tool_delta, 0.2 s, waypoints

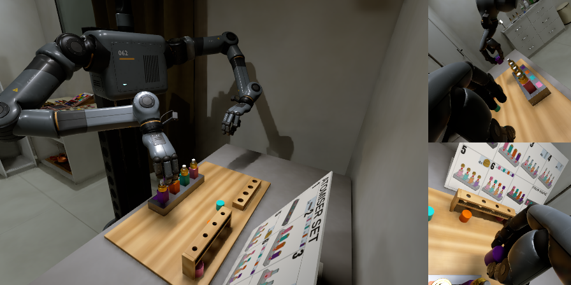R -125 349 526, 2 100 -3, 52 -3 -85, 18, tips 16 29 123, 25 64 124, 6 63 124, -13 42 57. L 76 311 825, -18 94 -29, 52 34 79, 36, tips 17 -20 123, 26 -73 125, 6 -72 124, -13 -40 67. Camera 493, 1 40 91, 100 -4 0

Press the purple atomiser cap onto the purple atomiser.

R493475487500499504485t504527490i499486495m500487494r500500500 L500500500500500500499t500500500i500500500m500501500r500500500
